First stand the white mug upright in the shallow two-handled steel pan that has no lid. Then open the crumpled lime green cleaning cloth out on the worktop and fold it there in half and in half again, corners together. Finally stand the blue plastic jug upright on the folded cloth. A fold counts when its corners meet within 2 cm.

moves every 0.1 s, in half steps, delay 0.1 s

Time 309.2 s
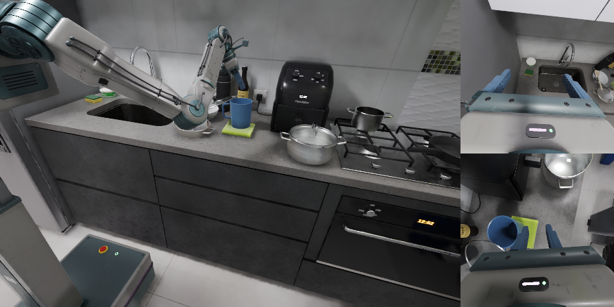C532 R520566492550587501499501400035e471569420 L264465527522558579596500473110e197447412

done
